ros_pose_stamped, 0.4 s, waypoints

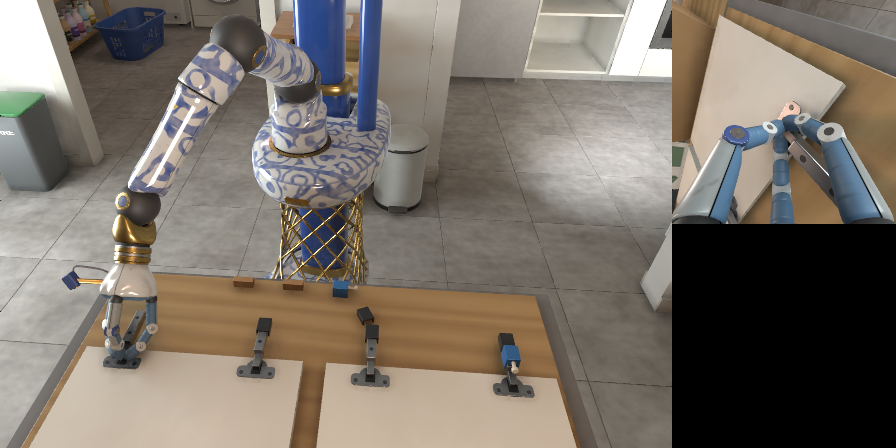R 718 -122 842, 68 8 -73, -72 -8 -68, 4, tips 0 -7 145, 11 1 146, -11 1 145. Base. Camera 1161 354 1549, -76 -18 -62, -23 97 0
pose: {position: {x: 0.7181, y: -0.1219, z: 0.8423}, orientation: {x: -0.694, y: 0.619, z: -0.244, w: 0.275}}
gripper: {position: 0.0036}
thumb: {thumb_x: 0.0000, thumb_y: -0.0070, thumb_z: 0.1448}
index: {index_x: 0.0109, index_y: 0.0005, index_z: 0.1456}
middle: {middle_x: -0.0114, middle_y: 0.0011, middle_z: 0.1452}
base: {forward: 0.0000, left: 0.0000, turn_left: 0.000}

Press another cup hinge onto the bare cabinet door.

pose: {position: {x: 0.7170, y: -0.1220, z: 0.8219}, orientation: {x: -0.696, y: 0.622, z: -0.237, w: 0.268}}
gripper: {position: 0.0000}
thumb: {thumb_x: 0.0000, thumb_y: -0.0028, thumb_z: 0.1434}
index: {index_x: 0.0020, index_y: 0.0008, index_z: 0.1419}
middle: {middle_x: -0.0026, middle_y: 0.0018, middle_z: 0.1421}
base: {forward: -0.0001, left: -0.0001, turn_left: 0.000}
